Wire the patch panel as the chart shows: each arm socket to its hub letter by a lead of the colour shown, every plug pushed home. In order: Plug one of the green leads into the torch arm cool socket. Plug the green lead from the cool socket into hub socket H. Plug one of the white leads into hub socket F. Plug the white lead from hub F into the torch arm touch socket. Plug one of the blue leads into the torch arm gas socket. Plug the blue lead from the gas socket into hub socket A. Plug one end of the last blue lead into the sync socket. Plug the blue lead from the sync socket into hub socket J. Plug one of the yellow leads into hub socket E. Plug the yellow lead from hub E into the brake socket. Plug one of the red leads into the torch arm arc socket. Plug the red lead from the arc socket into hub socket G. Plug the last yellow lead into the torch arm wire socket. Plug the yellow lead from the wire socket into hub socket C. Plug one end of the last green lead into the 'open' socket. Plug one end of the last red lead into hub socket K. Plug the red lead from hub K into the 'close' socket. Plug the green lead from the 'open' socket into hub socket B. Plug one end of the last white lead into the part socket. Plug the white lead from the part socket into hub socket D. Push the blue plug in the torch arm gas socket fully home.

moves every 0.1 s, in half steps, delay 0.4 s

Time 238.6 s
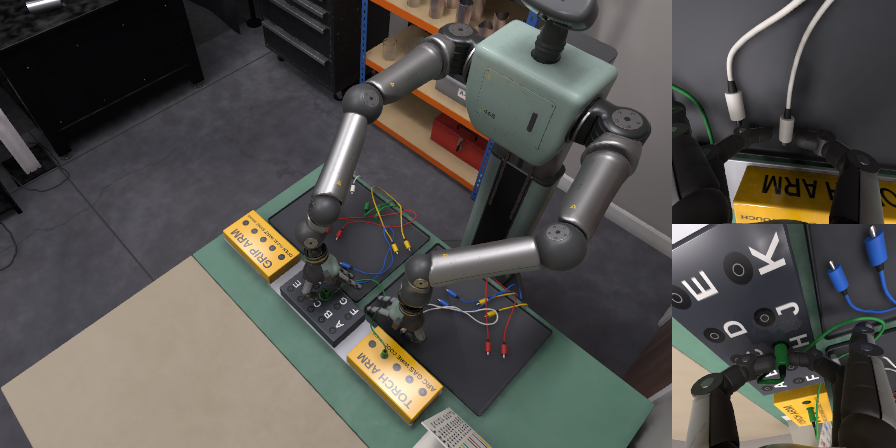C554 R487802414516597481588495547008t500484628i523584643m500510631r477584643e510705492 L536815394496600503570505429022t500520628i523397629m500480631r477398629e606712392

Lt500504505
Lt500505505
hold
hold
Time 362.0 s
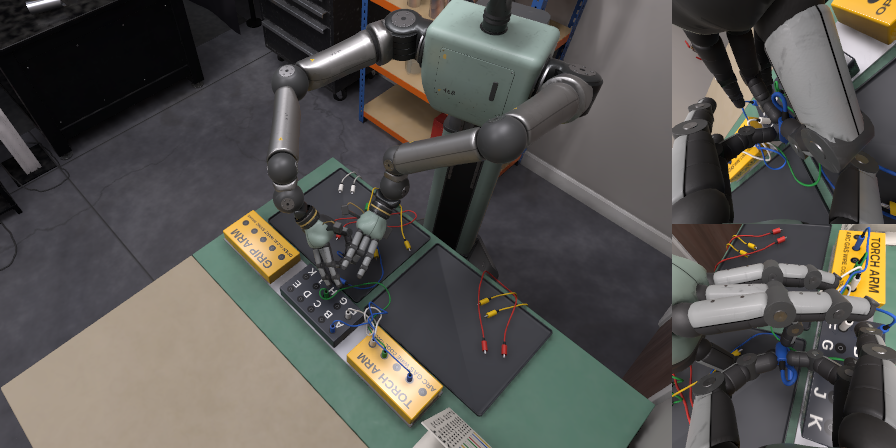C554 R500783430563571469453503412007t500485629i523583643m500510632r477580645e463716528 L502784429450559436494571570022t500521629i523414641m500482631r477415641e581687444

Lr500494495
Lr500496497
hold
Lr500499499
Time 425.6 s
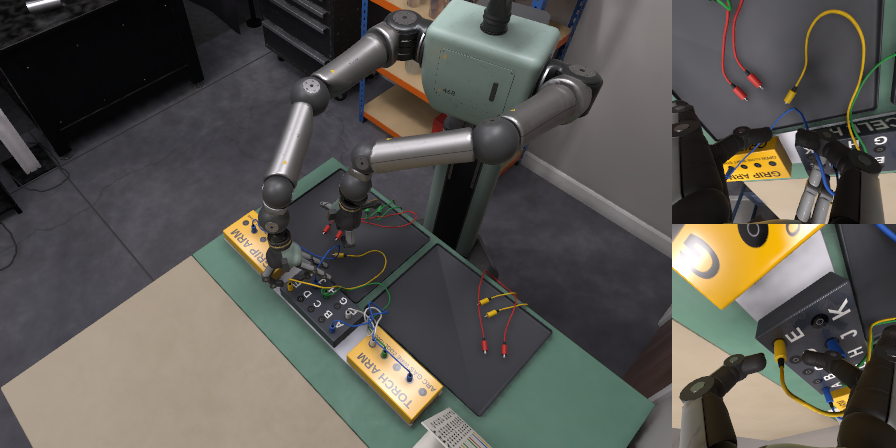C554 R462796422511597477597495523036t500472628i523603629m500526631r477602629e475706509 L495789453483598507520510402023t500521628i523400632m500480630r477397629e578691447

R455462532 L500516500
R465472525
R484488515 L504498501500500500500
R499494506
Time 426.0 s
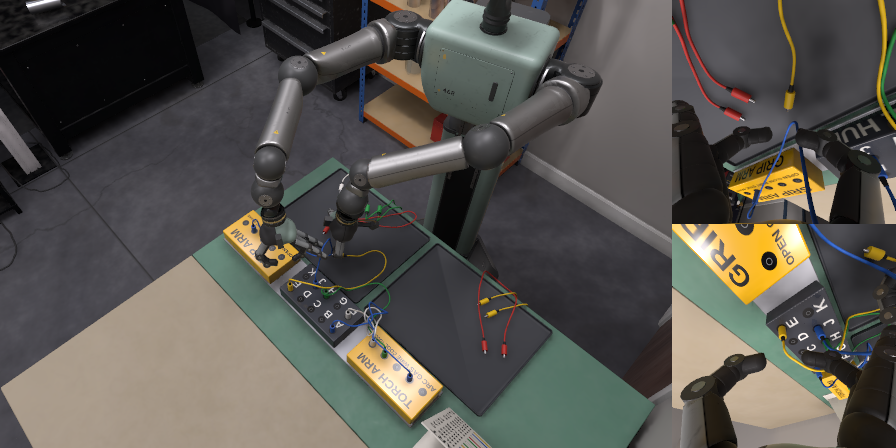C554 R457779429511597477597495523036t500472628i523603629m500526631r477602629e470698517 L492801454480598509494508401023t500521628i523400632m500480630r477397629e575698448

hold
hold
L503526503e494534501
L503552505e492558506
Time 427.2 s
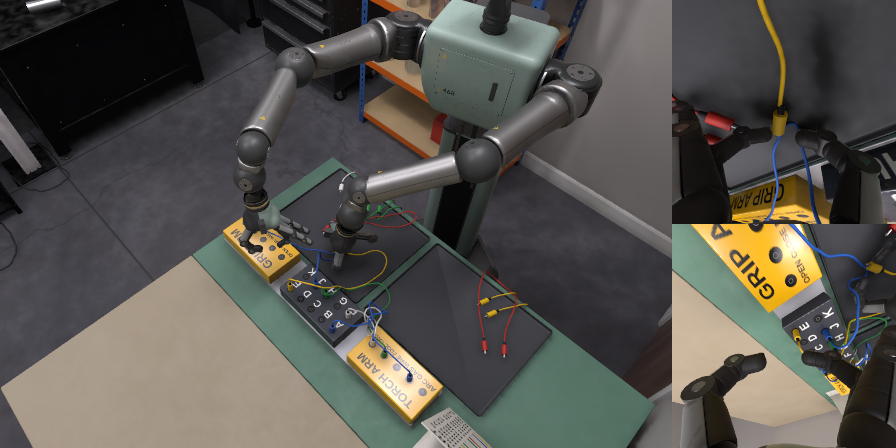C554 R450775433511597478597494523036t500472628i523603629m500526631r477602629e469696518 L492815454480598509492507401024t500521628i523400631m500480630r477397629e574710449

Lt500501504
Lm500503499
Lt500502505m500503499
Lm500503499
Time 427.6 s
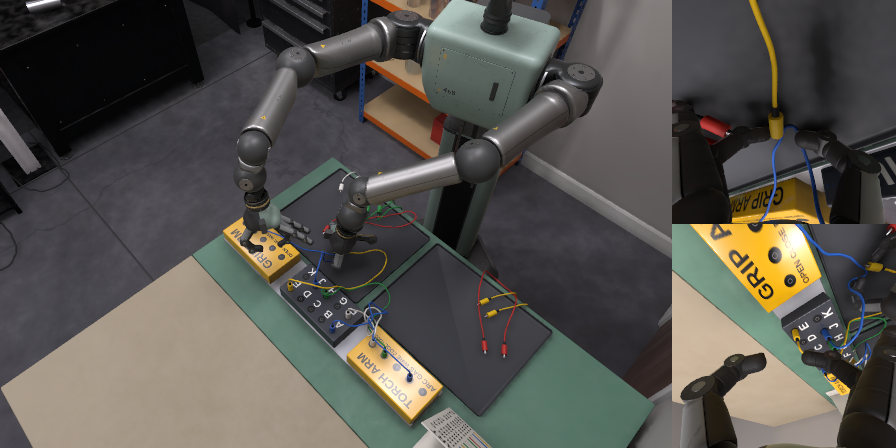C554 R450775433511597478597494523036t500472628i523603629m500526631r477602629e469696518 L491815453480598508492507401023t500520627i523400631m500479631r477397629e574710450

hold
hold
Lt500503505m500502499
hold
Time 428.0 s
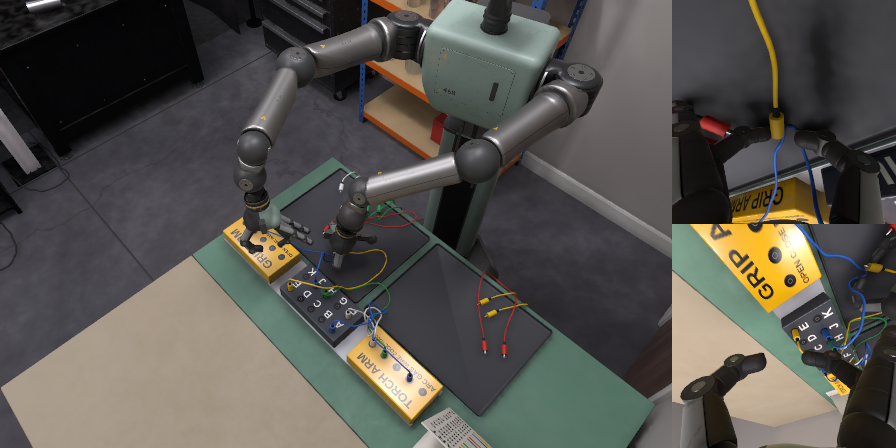C554 R450775433511597478597494523036t500472628i523603629m500526631r477602629e469696518 L491815453480598508492507401022t500520627i523400631m500480631r477397629e574710450

Lm500499500
Lt500504506
Lt500504503i500498498m500502500
Lt500503502m500504501
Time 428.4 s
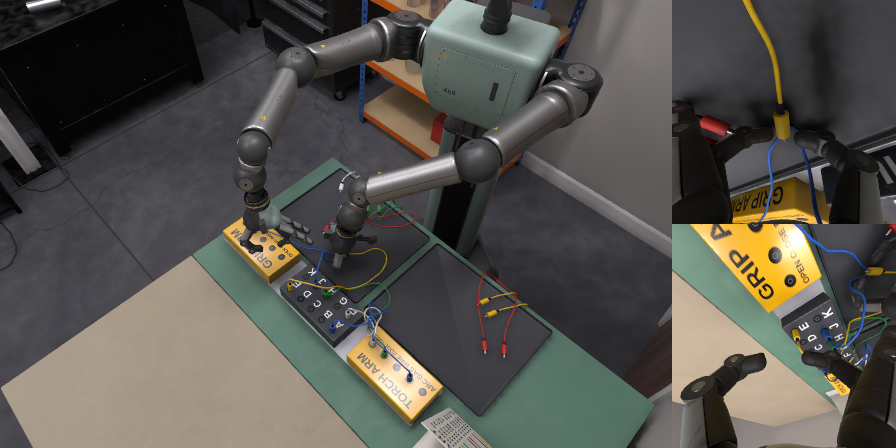C554 R450775433511597478597494523036t500472628i523603629m500526631r477602629e469696518 L491815453480598508492507401019t500519628i523400631m500482630r477397629e574710450

Lt500502501m500505500
Li500497497m500505500
Lt500502502m500505500
Lm500505500
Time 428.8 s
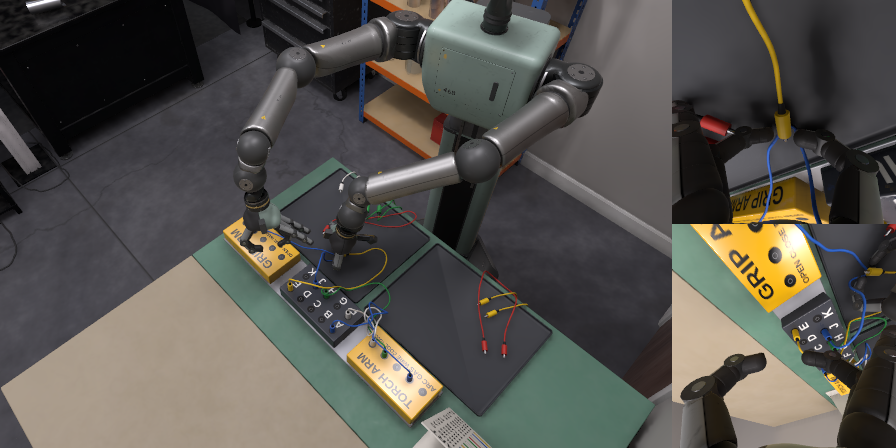C554 R450775433511597478597494523036t500472628i523603629m500526631r477602629e469696518 L491815453480598508492507401019t500519628i523400632m500483630r477397629e574710450

Lm500505500
Lm500505500
Lm500505500
Lm500505500
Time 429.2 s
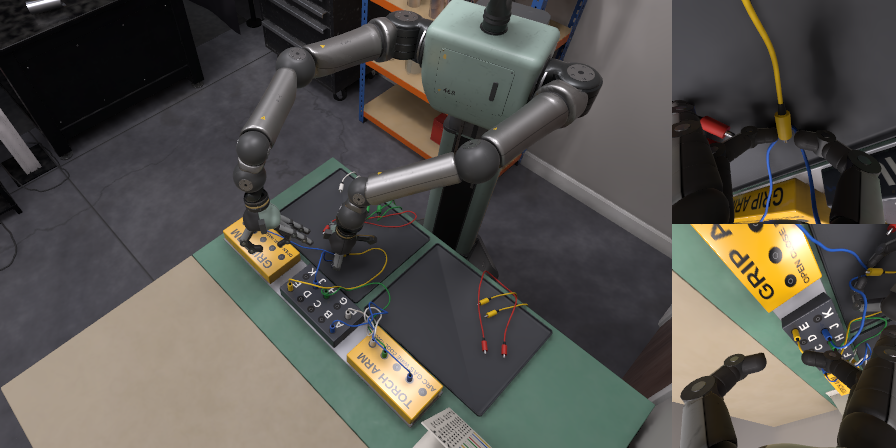C554 R450775433511597478597494523036t500472628i523603629m500526631r477602629e469696518 L491815453480598508492507401013t500520626i523401632m500489630r477397629e574710450

Lm500505500
Lm500505500
Lm500505500
Lt500495501i500497498m500507496r500501501
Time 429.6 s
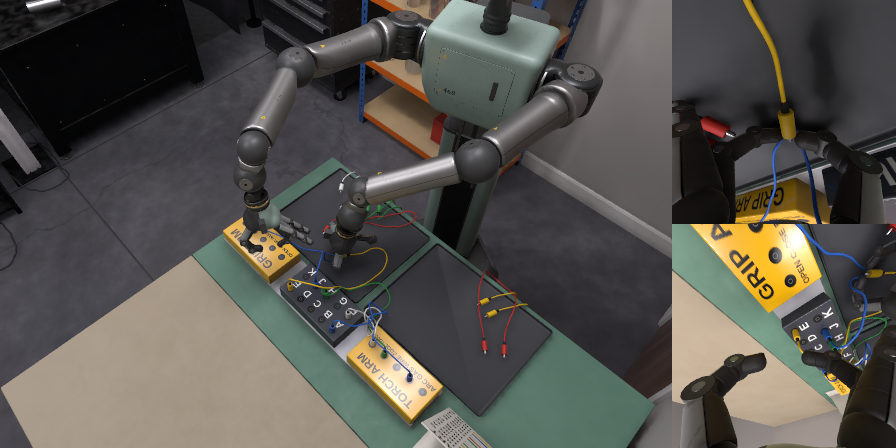C554 R450774433511597478597494523036t500472628i523603629m500526631r477602629e469696518 L491815454480598508492507401010t500520626i523401632m500493631r477397629e574710450

Lt500487497i500500499m500517488r500505504
Lt500481492i500503503m500524478r500506505
Lt500482492i500506505m500524478r500506505
Li500506505m500523479r500506505
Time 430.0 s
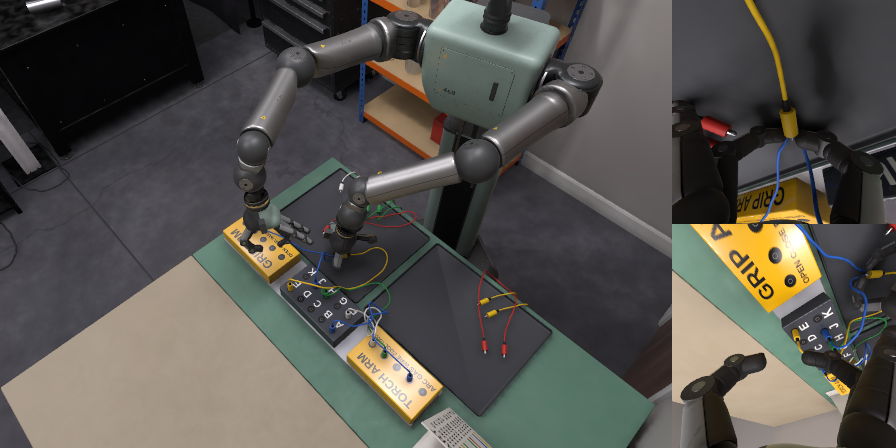C554 R450775433511597478597494523036t500472628i523603629m500526631r477602629e469696518 L491815454480598508492507401006t500520626i523401632m500497631r477397629e574710450

L506508508t500483491i500506505m500524479r500506505
Lt500482491i500506505r500507505
Li500506505m500525478r500507504
Li500508505r500507504
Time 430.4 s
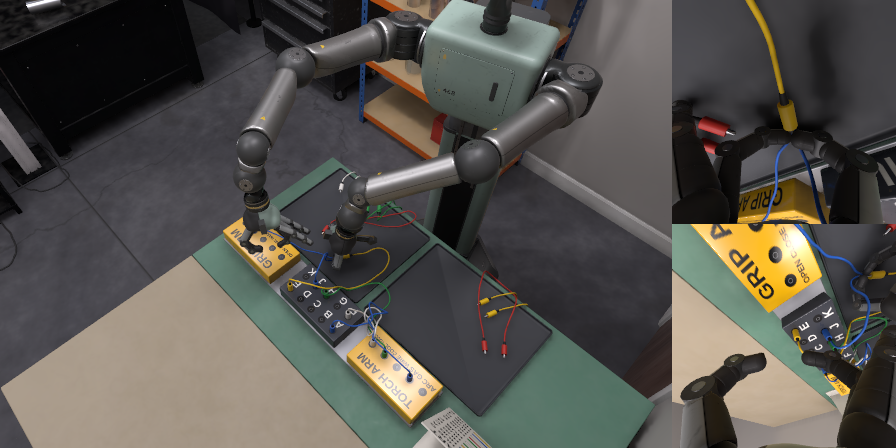C554 R450775433511597478597494523036t500472628i523603629m500526631r477602629e469696518 L491815453480598509492507401000t500516626i523402633m500500629r477403634e574710450

Lt500481490r500507504
L505510505t500481489m500525476r500507504
Lr500507503
L505510503t500482489m500525477r500504502
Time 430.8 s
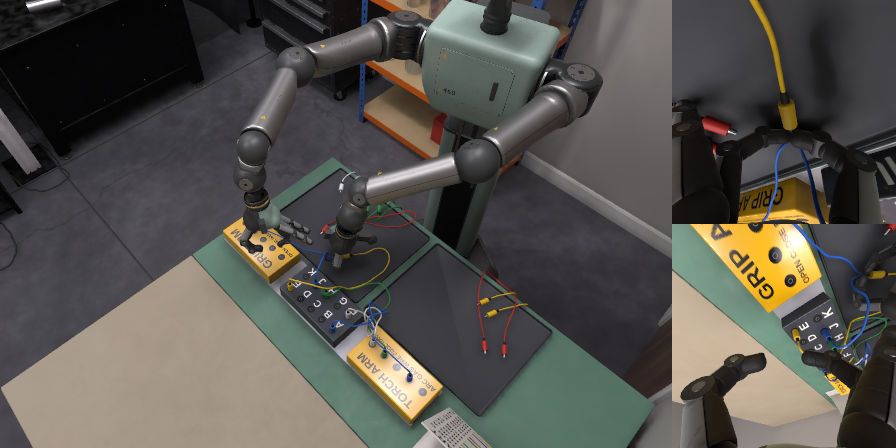C554 R450774433511597478597494523036t500472628i523603629m500526631r477602629e469696518 L491815453480598509492507401000t500515627i523404635m500500630r477412640e574710450

L502502500t500488493m500515486r500495497
L500496498t500498499i500496498m500495497r500484490
L500490498t500506501i500492494m500482500r500483489
L502484499t500508502m500480501r500484489
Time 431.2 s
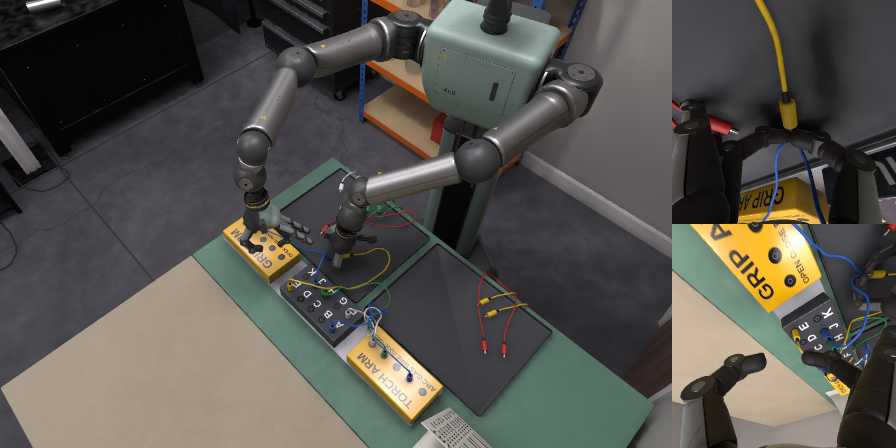C554 R450774433511597478597494523036t500472628i523603629m500526631r477602629e469696518 L491815454480598510491508401000t500515628i523407637m500500630r477420644e574710450

L504472499i500496496m500484502
L504462501t500504501i500496496m500493501r500495496
L504458501t500501500i500495496m500499500
L504462501
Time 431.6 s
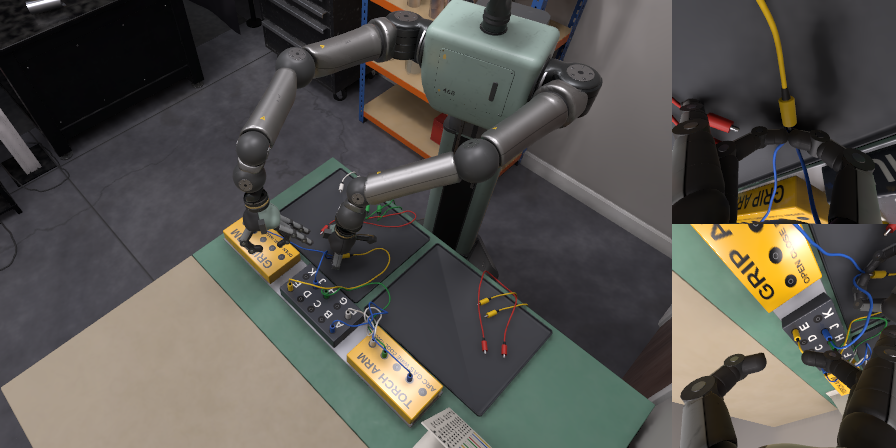C554 R450775433511597478597494523036t500472628i523603629m500526631r477602629e469696518 L491814453480598510491508401008t500516628i523404635m500491629r477405635e574709450

L504472501
L504486501
hold
hold
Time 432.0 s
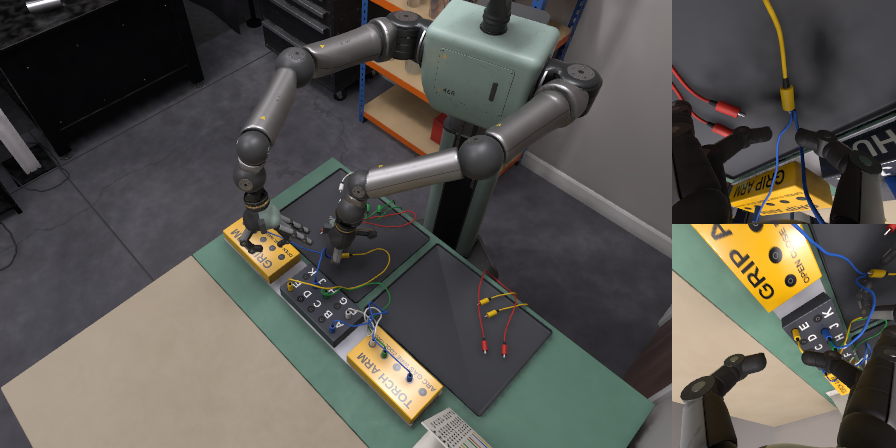C554 R450774433511597478597494523036t500472628i523603629m500526631r477602629e469696518 L491807453480598509492507401023t500521629i523400631m500480631r477397629e575705448

hold
L510506502500492500500
L516516502500484500500
L521524499500480500500
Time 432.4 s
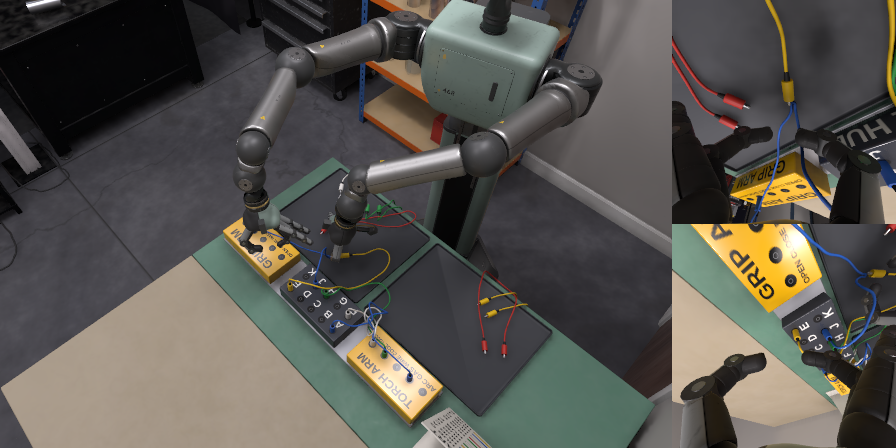C554 R450775433511597478597494523036t500472628i523603629m500526631r477602629e469696518 L491803453480598509491507401023t500521629i523397629m500481631r477397629e575702448

L523528499500478502500
L518534500500482502500
L512536503500490500500
L506532501
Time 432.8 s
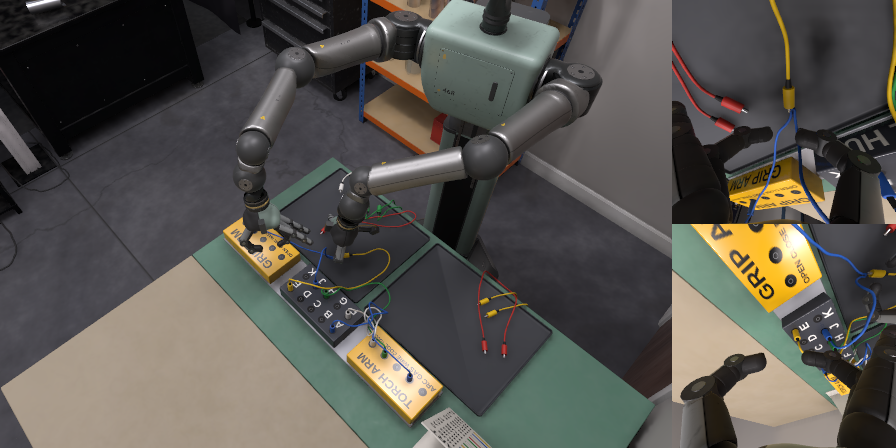C554 R450775433511597478597494523036t500472628i523603629m500526631r477602629e469696518 L493807453480598507501507400023t500521629i523397629m500481631r477397629e577705446

L502524500
L503514503
hold
Lt500501502
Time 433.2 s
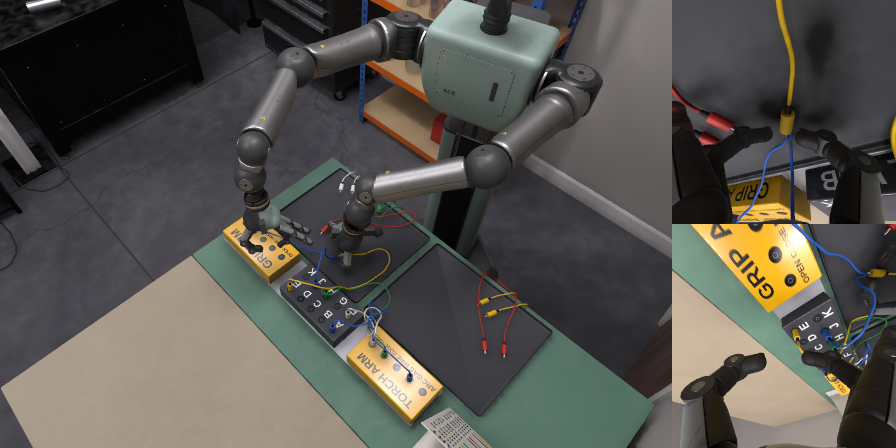C554 R450775433511597478597494523036t500472628i523603629m500526631r477602629e469696518 L496814453479598505510507401023t500521629i523397629m500481631r477397629e578710445

hold
Lt500500502m500502500
Lt500497502m500505500
hold
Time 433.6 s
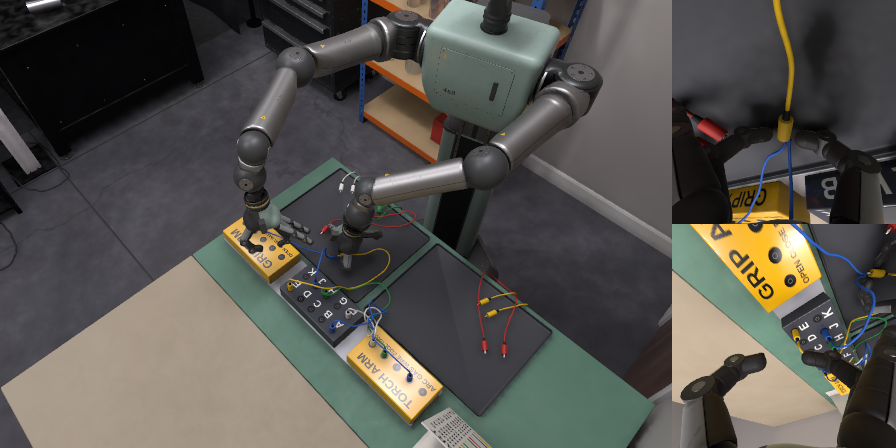C554 R450775433511597478597494523036t500472628i523603629m500526631r477602629e469696518 L495815453479598504510507401022t500520627i523397629m500481631r477397629e578711445

Lt500497502m500505500
Lt500498502m500505500
Lt500498502m500505500
Lm500502500
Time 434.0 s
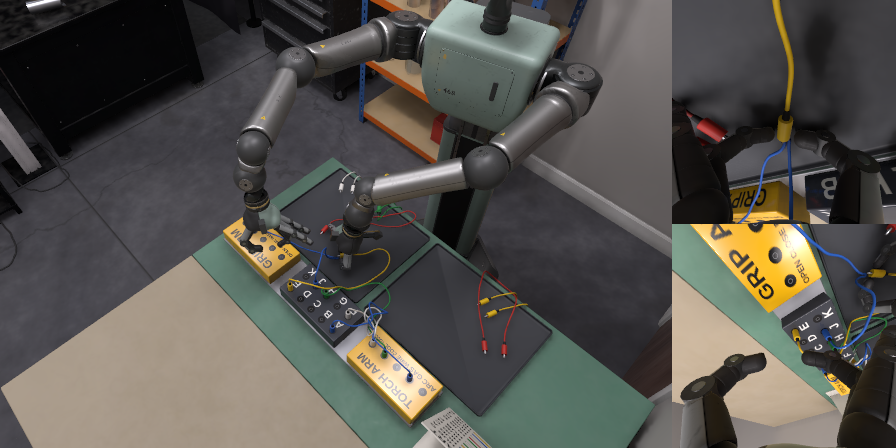C554 R450775433511597478597494523036t500472628i523603629m500526631r477602629e469696518 L495815453479598504510506401016t500518627i523397629m500484630r477397629e578711445

Lt500498500i500501501m500506497
Lt500491496i500504503m500517490r500503503
Lt500485491i500506505m500526481r500506505
Lt500484490i500506505m500527479r500508506
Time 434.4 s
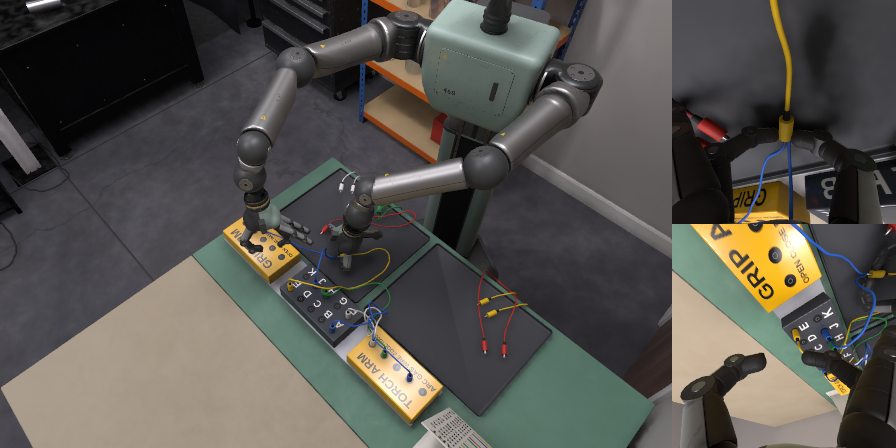C554 R450775433511597478597494523036t500472628i523603629m500526631r477602629e469696518 L495815453479598504510507401011t500516628i523397629m500488631r477397629e578711445

Lt500484491i500506505m500526480r500506505
Li500506505r500506505
Lt500483491i500506505r500507505
L504504501m500527480r500505504
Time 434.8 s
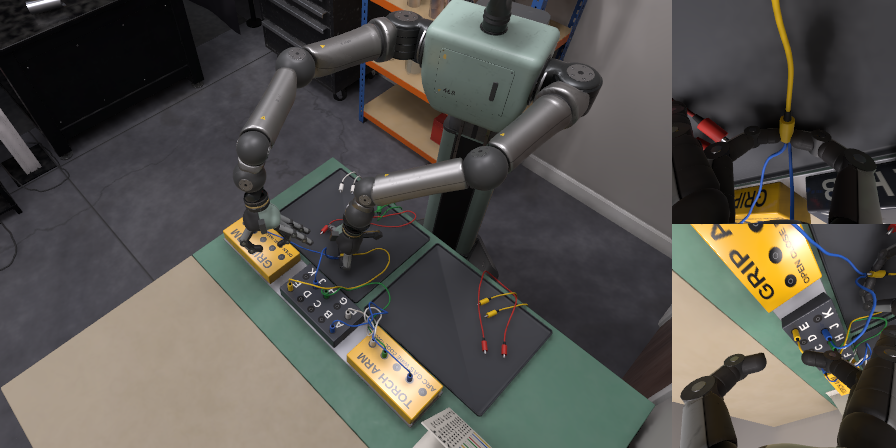C554 R450775433511597478597494523036t500472628i523603629m500526631r477602629e469696518 L495816453479598505510507401007t500515626i523398630m500491629r477403634e578711445

hold
Li500506505r500503502
hold
hold
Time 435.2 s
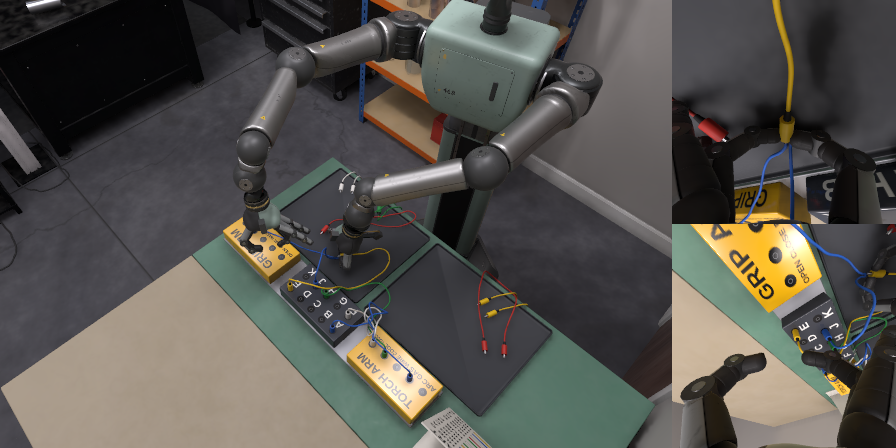C554 R450775433511597478597494523036t500472628i523603629m500526631r477602629e469696518 L495816453479598505510508401006t500514626i523399631m500490629r477410639e578711445

L504498501
L504490501
L504478501t500483490i500506505m500528479
L504466501t500484491i500506505m500526480
L504452501t500487493i500506505m500522485r500502501
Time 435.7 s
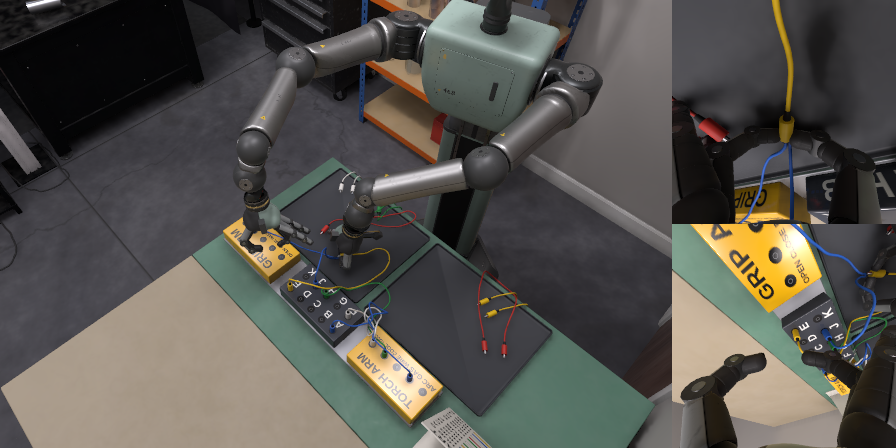C554 R450775433511597478597494523036t500472628i523603629m500526631r477602629e469696518 L495815453479598506510508401006t500514627i523400631m500490630r477413641e578711445

L504442501500498500500t500491496i500507505m500517490r500503502
L508434500501490504500t500492497i500506504m500515492r500502501
L515430499502482509500m500515491
L521422497505470512500r500498498
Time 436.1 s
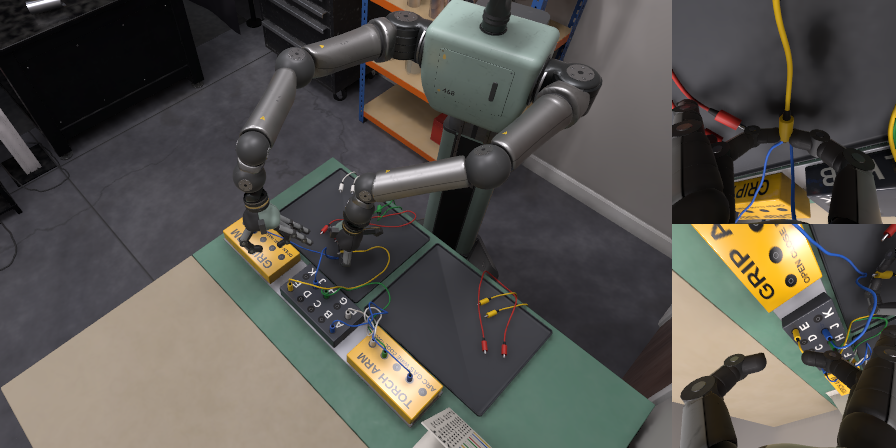C554 R450775433511597478597494523036t500472628i523603629m500526631r477602629e469696518 L496809453479598505510507401006t500514627i523407637m500490630r477413642e579706444

L526422496508458516500
L534456494513444522500t500491495i500501501r500493496
R507498504500496502500 L541492491518434529500t500490495m500517489e580530447
R525502506496478507500 L545512492523432532500t500488494m500519487e588550449
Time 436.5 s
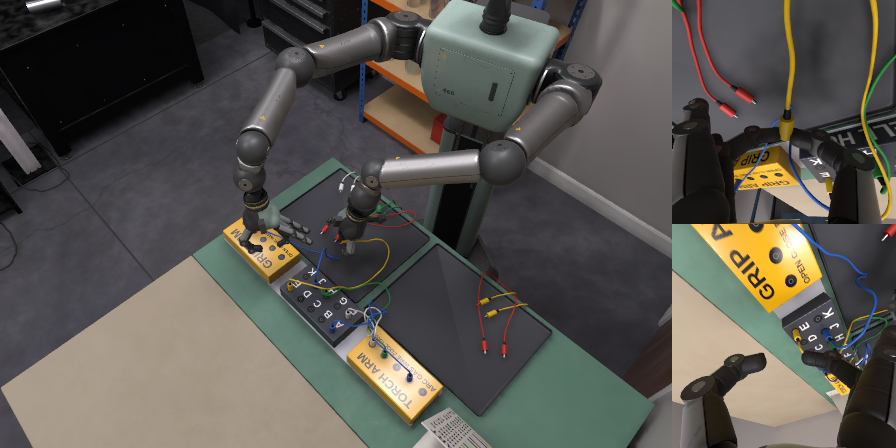C554 R450775433511597478597494523036t500472628i523603629m500526631r477602629e469696518 L498793452473596503524510403007t500515628i523413641m500490631r477419645e587699437

R547504509491456512500e483492527 L543512492527434533500t500487492i500498499m500522484e591564456
R567504512488436516500 L545512492531434534500t500485491m500524482e595566465
R579504515487424520500 L545510492533436535500t500484489m500527479
R583506516487418521500 L545512492536440537500t500483488m500529476
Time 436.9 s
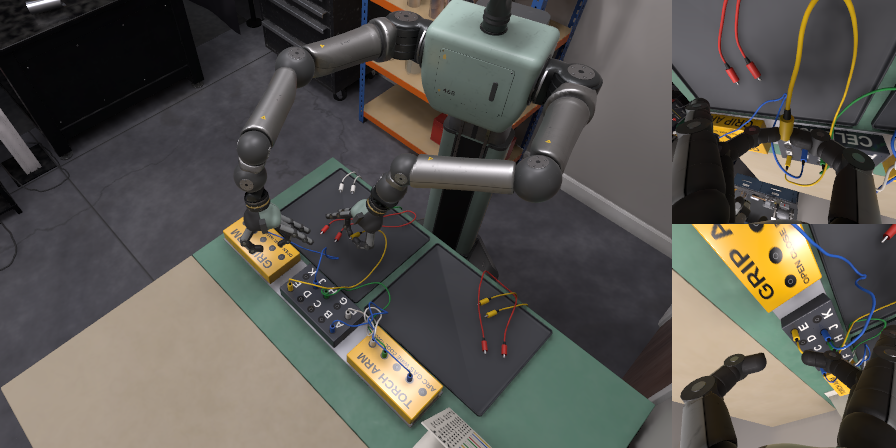C554 R452775433511597477595496530036t500472628i523603629m500526631r477602629e468696520 L505789450454589497560529426007t500514628i523413642m500490631r477413641e605703426

R583508516485418521500 L546512490538444538500
R583508514484420523500 L544512488542446539500m500528477
R583506516486420525500 L544514490546448542500e609576516
R583506516486420525500 L545514492547452544500e607572526
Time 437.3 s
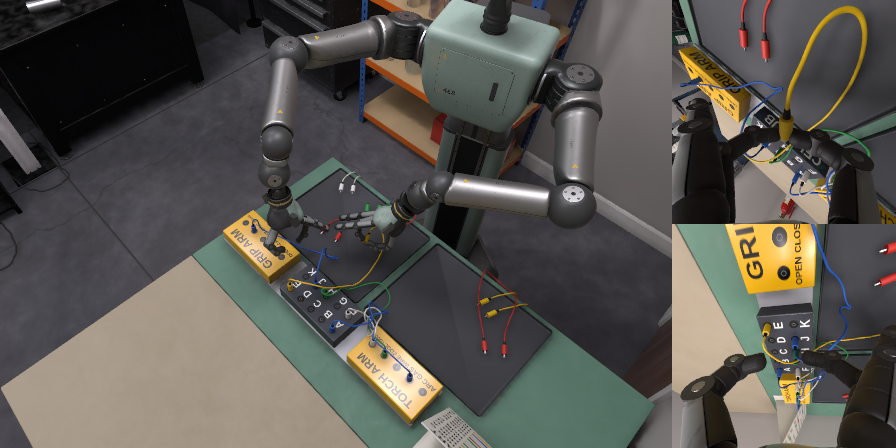C554 R468776436510596474564513575036t500472628i523603629m500526631r477602629e463693528 L514791448435575490574561472006t500514628i523412641m500490631r477412641e626719420

R581506515486420525500 L545512492549458545500
R581506515487418528500 L546514490551460545500
R581506513487420528500e510484484 L542512489551464545500
R581508513487422528500e513484479 L537510492547470544500
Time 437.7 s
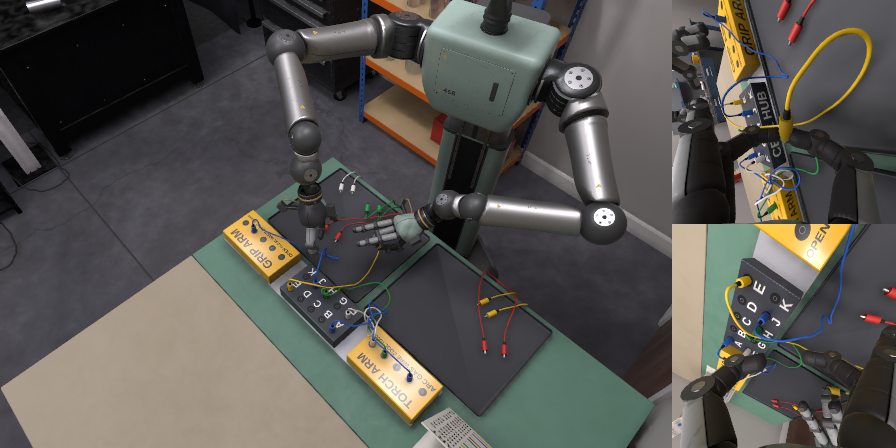C554 R485778439510595469506530595036t500472628i523603629m500526631r477602629e462692532 L523794446420557484553581524006t500514628i523412641m500490631r477412641e649735423

R581508513485420529500e516486475 L532510493540478538500
R581508513487420530500 L523508497530486530500
R579506515487422530500 L513502499520492519500t500484490m500527479
R579510513486422532500 L506502501510496511500t500487492i500501500m500522484r500501501
